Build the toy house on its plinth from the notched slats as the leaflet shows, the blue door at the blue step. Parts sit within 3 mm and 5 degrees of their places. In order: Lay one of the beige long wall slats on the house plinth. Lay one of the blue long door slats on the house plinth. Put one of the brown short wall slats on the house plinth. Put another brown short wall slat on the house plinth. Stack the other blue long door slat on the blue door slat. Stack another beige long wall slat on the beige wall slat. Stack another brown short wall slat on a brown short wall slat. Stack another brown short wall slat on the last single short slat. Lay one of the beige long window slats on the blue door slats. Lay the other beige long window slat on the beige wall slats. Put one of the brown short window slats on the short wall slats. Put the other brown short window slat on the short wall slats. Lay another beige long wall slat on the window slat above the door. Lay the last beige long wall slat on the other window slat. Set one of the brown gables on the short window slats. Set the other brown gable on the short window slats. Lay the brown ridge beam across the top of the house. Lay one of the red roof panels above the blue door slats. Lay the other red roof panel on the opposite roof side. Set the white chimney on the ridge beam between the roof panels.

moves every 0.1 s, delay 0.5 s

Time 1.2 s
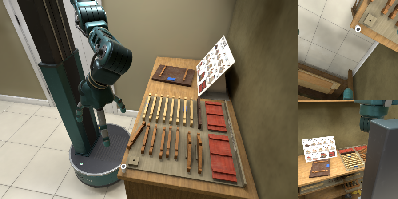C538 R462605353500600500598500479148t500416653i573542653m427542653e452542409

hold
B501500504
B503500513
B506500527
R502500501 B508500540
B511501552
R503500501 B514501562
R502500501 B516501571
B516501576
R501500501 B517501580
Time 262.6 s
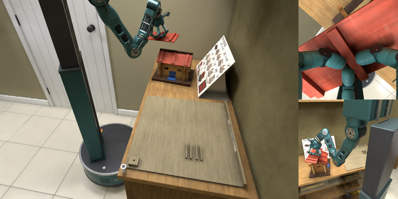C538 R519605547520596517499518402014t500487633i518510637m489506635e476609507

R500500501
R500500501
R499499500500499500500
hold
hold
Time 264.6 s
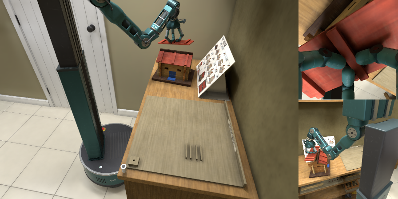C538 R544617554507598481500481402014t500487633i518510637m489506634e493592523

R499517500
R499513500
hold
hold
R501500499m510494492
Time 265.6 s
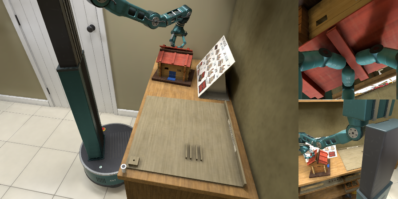C538 R546627556484586452523456413014t500487633i518510637m489506634e503573533

hold
hold
hold
R499503500
R498507499
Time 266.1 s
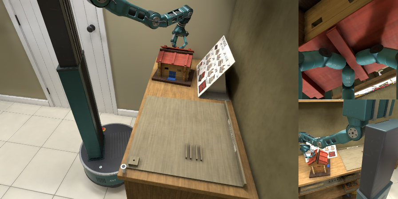C538 R548628554485587453521456413014t500487633i518510637m489506634e504573531

R498510498
R499509498
R499508497
R500507498
R500506498
R500504499
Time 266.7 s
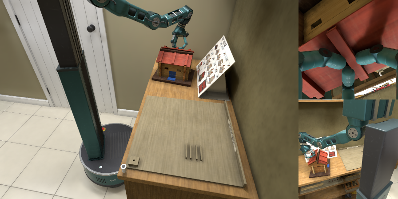C538 R548629553485587453521456413014t500487633i518510637m489506634e503575531

hold
hold
hold
hold
hold
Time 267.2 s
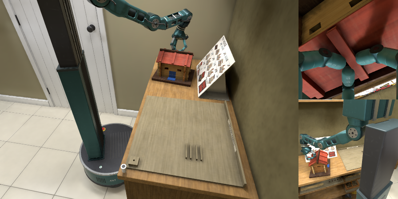C538 R548633552485587453521456413014t500487633i518510637m489506634e503576530

R500501500
hold
hold
Rt500503498m509495493
Rt500500499i489493492m505497495
Rt500493502i497498497m496502500
Rt500489504i503502499m490506502
Rt500489504i504502500m490506503
Rt500494502m491505503
Rm496502501
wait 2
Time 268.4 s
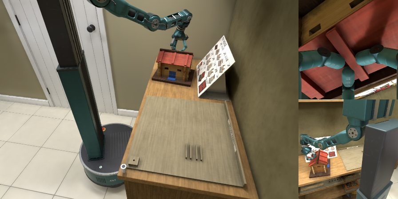C538 R548634552485587453521456413021t500481635i518510636m486508634e503576530

hold
R500489499
R500478499501500499500
R500474500505502494500
R499477499509505489500m501500500
R497480495512508485500
R495483491514509483500t500501500
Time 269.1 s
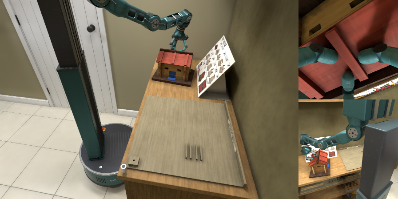C538 R547634552485587453521456413033t500475637i521512636m479512636e503576530

R494485488515510481500
R490484476515513481500
R485482462514516482500
R480484450512518483500
R477488443509519485500
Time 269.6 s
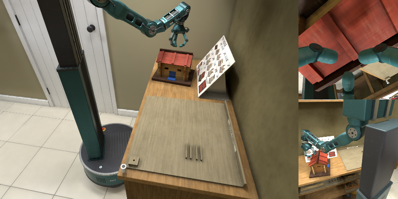C538 R547622552498594467507467406033t500475637i521512636m479512636e496589523

R476494438506520488500
R476499437502519491500
R476505437498519494500
R476509438496519497500
R477512438497520500500
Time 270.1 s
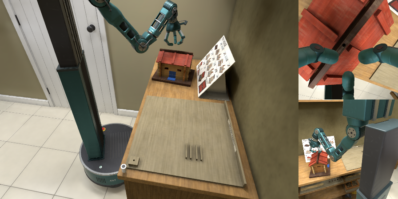C538 R541614535524596488476494403032t500476637i521512636m479512636e480607507

R478514438500522504500
R479516438500522506500
R479518439495520506500
R478518439491517506500
R477518439492516507500
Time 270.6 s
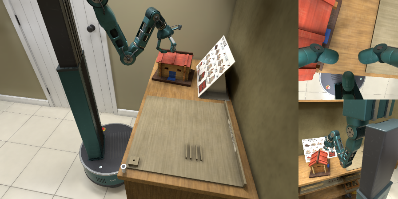C538 R529615503531593480446500416032t500476637i521512636m479512636e463616494

R478517438495517508500
R478517438499517508500
R479517437501518506500
R478517437503518504500
R477517437503519501500
